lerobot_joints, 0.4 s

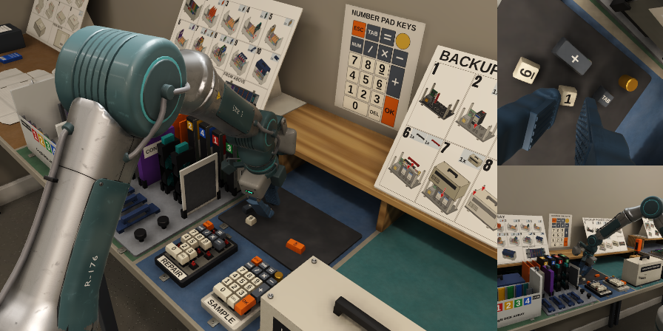R joints -24 33 98 -2 28 94, 628 263 39, 34 13 -93, 86 35 36, 21. Torso joints 41. Base. Camera 73 -344 699, 52 64 -57, 78 -63 0
{"j1.pos": -24.2, "j2.pos": 32.5, "j3.pos": 98.4, "j4.pos": -2.2, "j5.pos": 27.7, "j6.pos": 93.6, "grip.pos": 23, "t1.pos": 41.1, "forward.pos": 0.0, "left.pos": 0.0, "turn_left.pos": 0.0}

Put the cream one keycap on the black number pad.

{"j1.pos": -24.0, "j2.pos": 33.7, "j3.pos": 98.9, "j4.pos": -2.2, "j5.pos": 26.0, "j6.pos": 93.5, "grip.pos": 23, "t1.pos": 41.0, "forward.pos": 0.2, "left.pos": 0.1, "turn_left.pos": 0.0}
